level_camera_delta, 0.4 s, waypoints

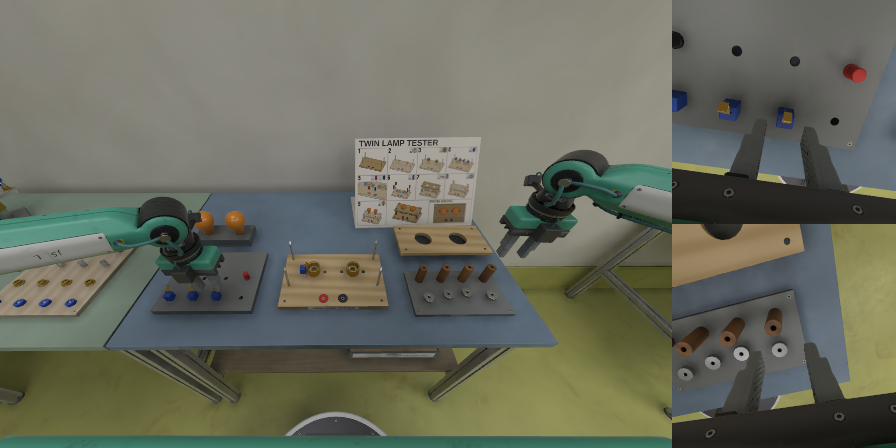R 423 410 353, 0 100 -1, 100 0 -6, 38. L -309 477 302, 0 100 0, 100 0 0, 33. Base. Head 0 42. Camera 552, 0 67 74, 100 0 0

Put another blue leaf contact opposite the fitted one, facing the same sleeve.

R500500500 L501537499500500500500 B500500500 E499500
